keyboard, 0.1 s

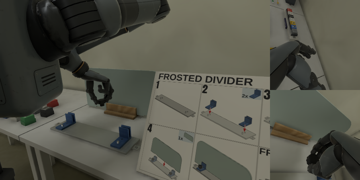R -149 226 668, 8 100 -1, 84 -6 54, 24, tips 16 26 123, 25 67 125, 6 66 124, -13 42 57. L -443 -11 880, 77 38 51, 63 -40 -66, 96, tips 17 13 122, 29 -106 123, 6 -107 125, -18 -107 121. Base. Camera 363, -1 28 96, 100 5 0

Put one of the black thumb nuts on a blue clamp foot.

R> a22 r3 s4 i1 e4 x15
